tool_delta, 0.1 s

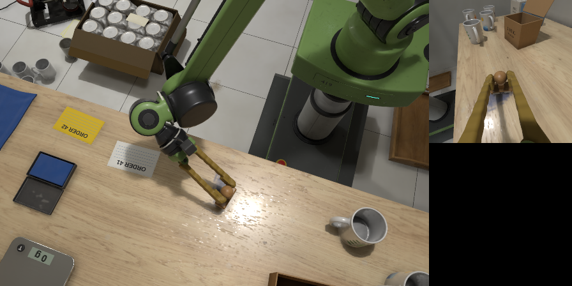R 23 802 208, 67 56 -49, -53 -11 -84, 29. Camera 871, 0 92 38, 100 0 0

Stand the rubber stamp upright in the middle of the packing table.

R500500500500501500471
